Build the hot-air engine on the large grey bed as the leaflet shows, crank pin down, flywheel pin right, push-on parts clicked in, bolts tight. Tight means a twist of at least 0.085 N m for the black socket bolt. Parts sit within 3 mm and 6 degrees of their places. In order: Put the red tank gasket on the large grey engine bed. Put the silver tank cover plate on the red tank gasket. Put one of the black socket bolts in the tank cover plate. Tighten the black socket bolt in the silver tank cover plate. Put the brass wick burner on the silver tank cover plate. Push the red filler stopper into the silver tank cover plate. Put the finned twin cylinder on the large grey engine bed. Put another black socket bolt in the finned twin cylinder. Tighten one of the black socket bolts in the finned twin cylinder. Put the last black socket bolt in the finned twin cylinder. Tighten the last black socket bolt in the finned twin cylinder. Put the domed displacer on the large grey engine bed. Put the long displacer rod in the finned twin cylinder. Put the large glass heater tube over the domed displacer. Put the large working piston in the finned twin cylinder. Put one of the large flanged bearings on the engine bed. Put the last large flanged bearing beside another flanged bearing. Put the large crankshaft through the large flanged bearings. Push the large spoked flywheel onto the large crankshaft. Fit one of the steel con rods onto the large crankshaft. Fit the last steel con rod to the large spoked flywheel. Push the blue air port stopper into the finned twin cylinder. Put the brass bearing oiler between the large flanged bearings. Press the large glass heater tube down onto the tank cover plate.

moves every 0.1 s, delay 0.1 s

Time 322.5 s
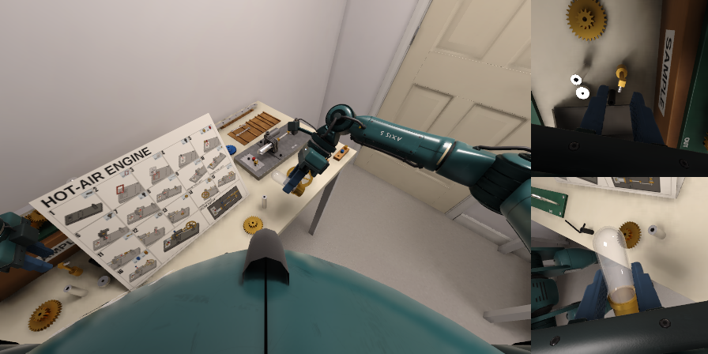C550 R519614332444576468512546588029e603564297 L378624287500600500448500586027e372533221 E500550

L500510501500501500500
L499519502500502500500
L498520502
L499516502500501501500
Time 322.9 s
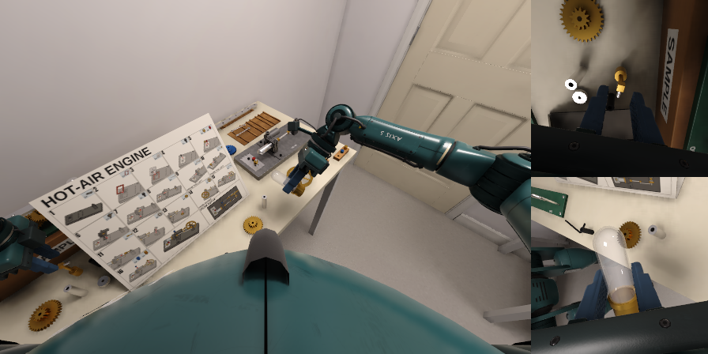C550 R519614332444576468512546588029e603564297 L378630287500600500450500587027e372534223 E500550

L500514500
L500513500
L499508500
hold
